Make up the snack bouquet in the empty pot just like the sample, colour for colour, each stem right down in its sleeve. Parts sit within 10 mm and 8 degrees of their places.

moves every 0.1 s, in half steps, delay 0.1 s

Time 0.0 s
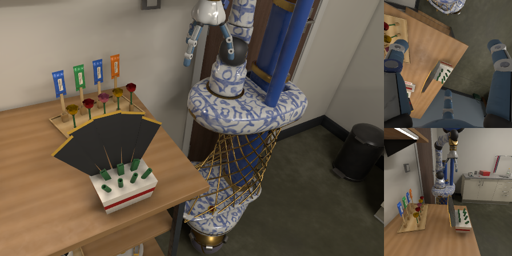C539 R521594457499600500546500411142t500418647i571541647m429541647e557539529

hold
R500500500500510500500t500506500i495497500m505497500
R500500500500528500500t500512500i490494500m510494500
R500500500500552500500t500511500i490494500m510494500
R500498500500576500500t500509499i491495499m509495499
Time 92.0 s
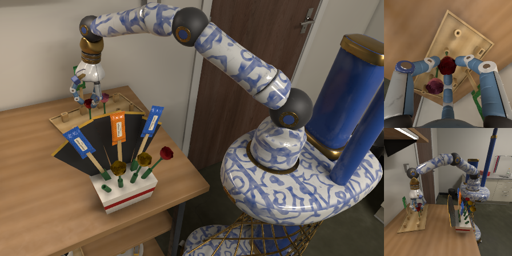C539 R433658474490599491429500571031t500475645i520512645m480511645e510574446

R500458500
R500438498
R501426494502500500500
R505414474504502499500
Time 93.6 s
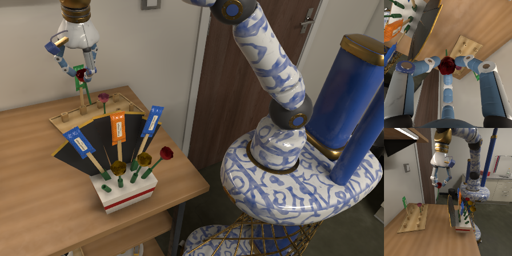C539 R445602427496599513438488578030t500476645i520511645m480511645e527546415

R529468398513508493500
R531480395511506494500
R531494395511506494500
R525514397511508494500
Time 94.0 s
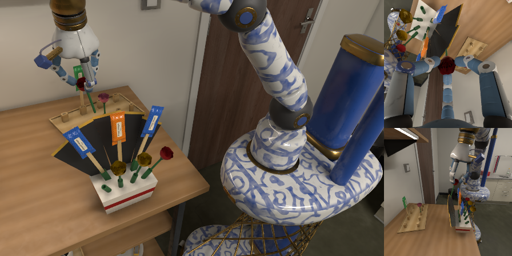C539 R451596405501598522442483580030t500476645i520511645m480510646e530545404

R519532398511508494500
R514550403511506496500
R510564412511506496500
R502578424509506494500
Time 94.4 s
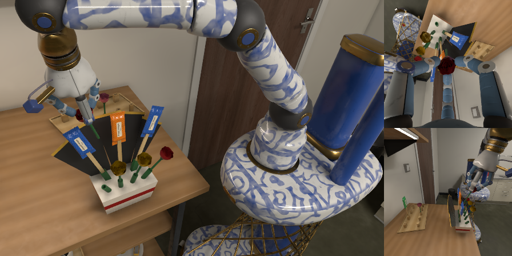C539 R455606382507595531446477581030t500476645i520511645m480510646e527552390

R497588437507504494500
R500594461505504497500
R504590483506504499500m509496496
R506572501504502499500e493510495
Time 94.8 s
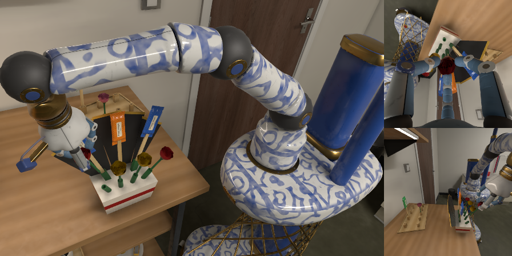C539 R456625373511593536448474582030t500476645i520511645m480511646e523561382

R506548509
R504522509500500500500
hold
hold
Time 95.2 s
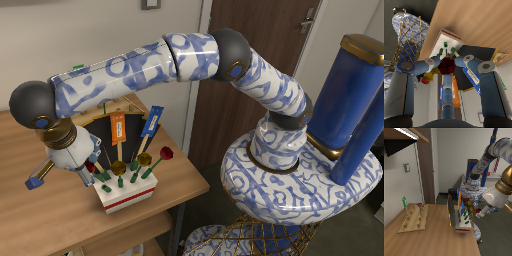C539 R456632374512592537448474582030t500476645i520511645m480511645e523561383

hold
R495510497501502496500
R491522494502504491500
R491522498
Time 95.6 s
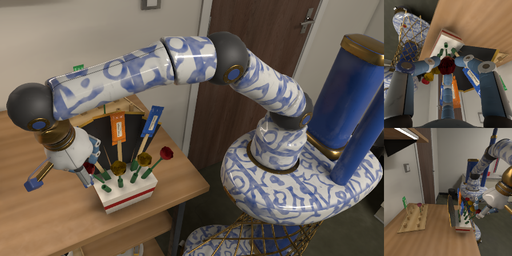C539 R456633374514592537449475582030t500476645i520511645m480511645e522563382

R499514504
R506512507
R506516509
R506524511
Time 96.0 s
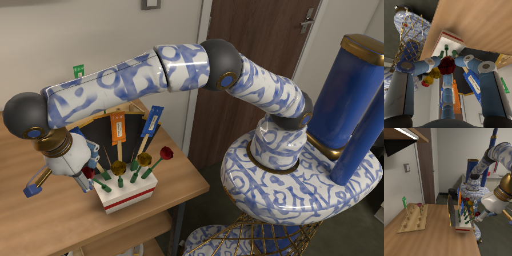C539 R456637374516591538449475582030t500476645i520511645m480511645e519566382

R507530513502500500500
R506530511503500497500
R504526507505500497500
R501516504
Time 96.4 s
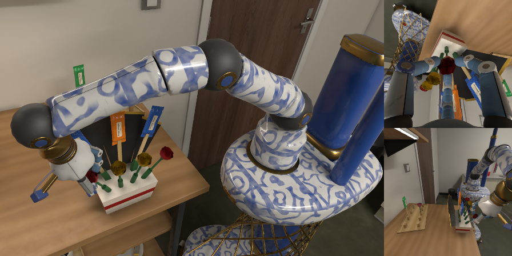C539 R457643377517590539448474582030t500476645i520511645m480511646e519566382

hold
hold
Rt500504499i494496498m506497498
Rt500501499i498499499m502499499
Rt500499500i501500500m499500500
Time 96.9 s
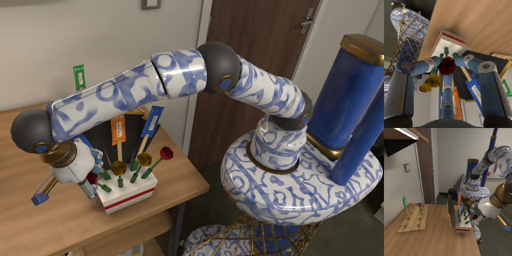C539 R457644377517590540448473581030t500476645i520511645m481511645e519567381

Rt500499500i501501500m499501500
Rt500498500i502501500m498501500
Rt500498500i502501500m498501500
Rt500495500i506503500m494503500
Rt500494501m494504501
